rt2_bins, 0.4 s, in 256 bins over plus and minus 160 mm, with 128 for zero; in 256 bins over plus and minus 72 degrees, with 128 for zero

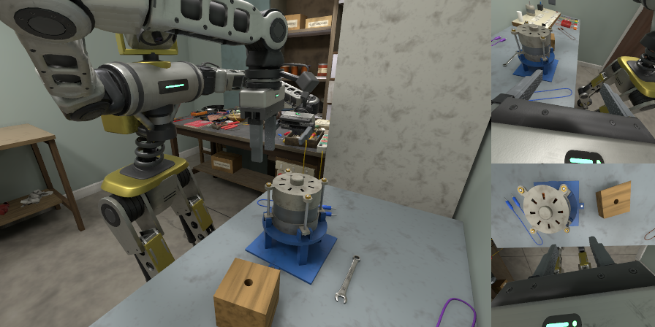R 424 -116 264, 0 1 -100, 1 -100 -1, 59. L 374 194 198, -18 -92 -35, -98 19 0, 110. Base. Camera 592 -540 426, -41 83 -39, 90 43 -2

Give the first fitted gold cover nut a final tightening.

0 119 88 143 128 128 128 117 128 128 128 128 128 128 0 128 128 128
